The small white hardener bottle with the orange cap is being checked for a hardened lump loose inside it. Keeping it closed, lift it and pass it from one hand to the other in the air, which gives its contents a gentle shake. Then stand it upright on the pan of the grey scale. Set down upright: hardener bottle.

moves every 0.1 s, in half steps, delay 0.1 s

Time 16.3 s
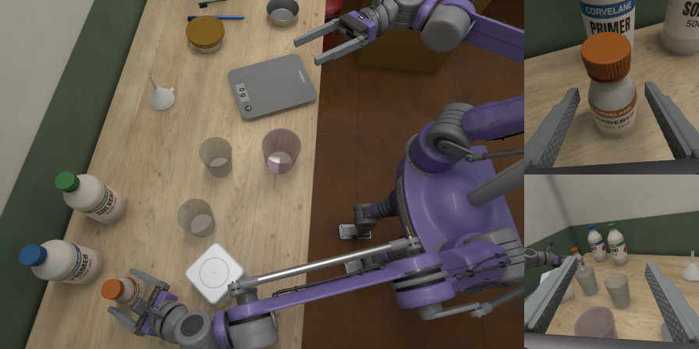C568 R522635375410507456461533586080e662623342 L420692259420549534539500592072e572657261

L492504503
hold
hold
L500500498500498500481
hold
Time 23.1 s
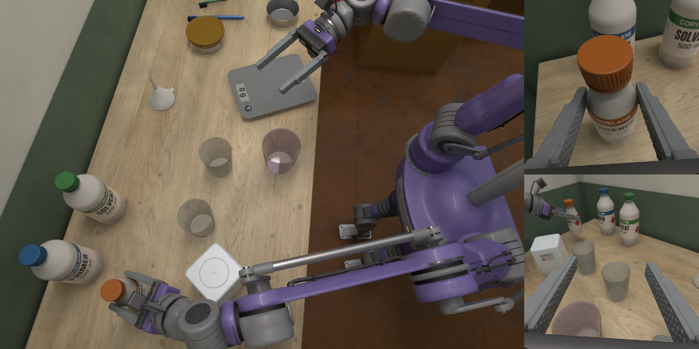C568 R503642364422529444446516583080e647617357 L427673258420553527532500595056e578647263

R511488528506500497500 L547408532
R512490530506500497500 L549418548500502500500
R512492532506502497500 L551434566500508500500
R514498532506502497500 L551450580500512500500
R512504530506500497500 L551466590500516500500
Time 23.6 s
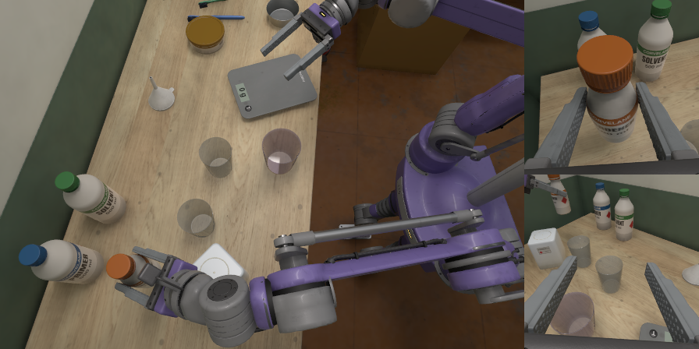C568 R507639372423535447447513584080e646617356 L441649271421553530535500594056e592633270

R511508528506500497500 L548480597500520500500
R511514528506500497500 L545492602500522500500
R511520526508500497500 L545498602500522500500
R509526525508500497500 L547500603500522500500
R508532523508500497500 L547500603500524500500
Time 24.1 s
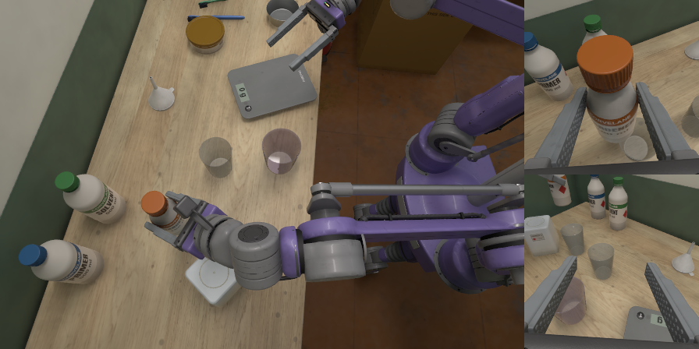C568 R510642379424539448448510585080e645617355 L452645295427553542550500587056e600627275

R508536523508500497500 L545500604500526500500
R508538519508502497500 L545502604502528500500
R505540517507502495500 L545508604502528500500
R503542516507500495500 L547510601500526500500
R501542514507500495500 L547514601500526500500
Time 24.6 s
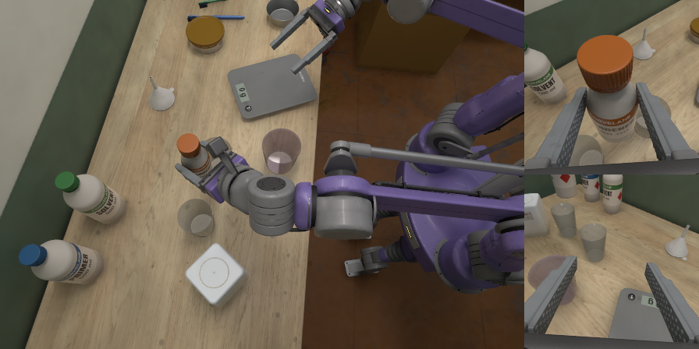C568 R512653385425546452449506586080e643616356 L466646326440553560571500571056e607624280

R498540511508500497500 L547520601500526500500
R493538505508500497500 L546526597500526500500
R488534502506500497500 L546530597500524500500
R488530500506502497500 L546534595500524500500
R487526498506502497500 L544536594500522500500
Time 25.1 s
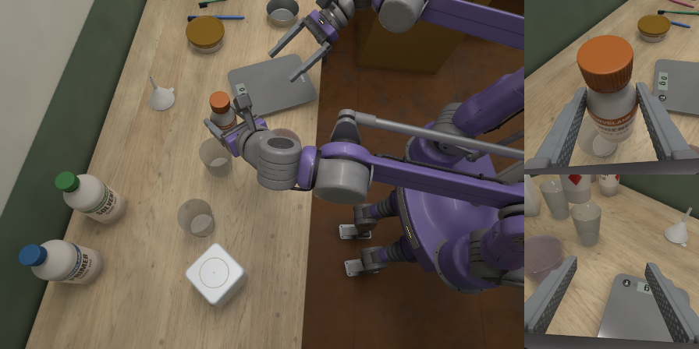C568 R510662387427550455449503586080e641616357 L478652350454553571584500554056e608623283

R487520494504500497500 L543540592500520498500
R487516494504500497500 L543542590500518498500
R489512496 L537540581500516500500
R491508496502500498500 L532532565500512500500
R495504497 L522522545
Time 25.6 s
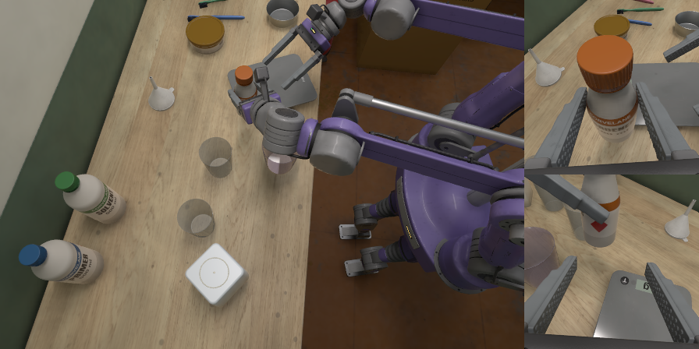C568 R507667386427554457449501586080e639616359 L489663375467553578592500538056e607625288

R497502496502500500500 L513514528500504500500
L506506513
hold
hold
R493506495
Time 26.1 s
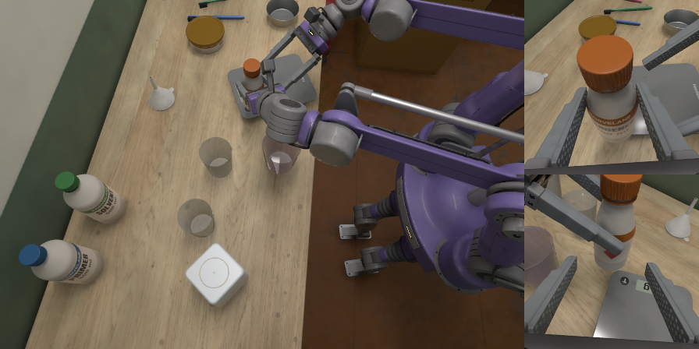C568 R506668385428555458449500586080e639616359 L492667382470554579594500535056e606625290

R482514489
R466526480
R453536474498500500500
R452536472
R457532475498500500492
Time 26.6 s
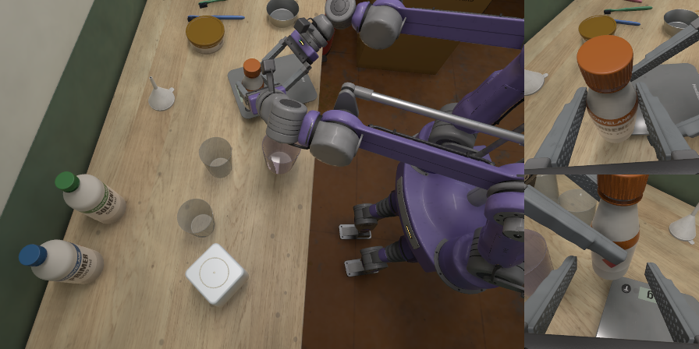C568 R499673381428554457449500586080e634616363 L492667382470554579594500535056e606625290

R468524481
R479518486
R488510492
R493504497
R498502498
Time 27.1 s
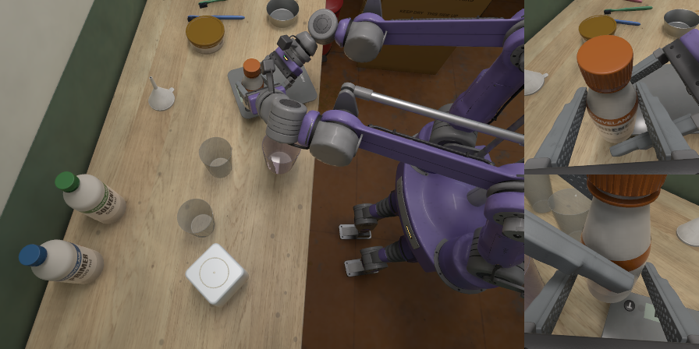C568 R491679377428554457449501586072e628616366 L492667382470554579594500535056e606625290

hold
hold
R500500500500500500481
hold
hold
